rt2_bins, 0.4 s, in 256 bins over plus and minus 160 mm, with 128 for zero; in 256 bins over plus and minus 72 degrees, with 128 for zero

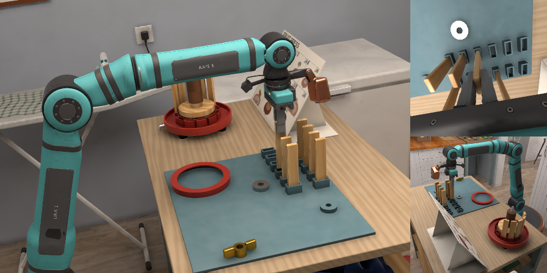R 772 81 168, 0 1 -100, -10 99 1, 10. Base. Camera 486 -1265 820, 5 90 -43, 99 -11 -11

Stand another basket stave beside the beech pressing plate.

0 85 174 140 128 128 104 255 128 128 128
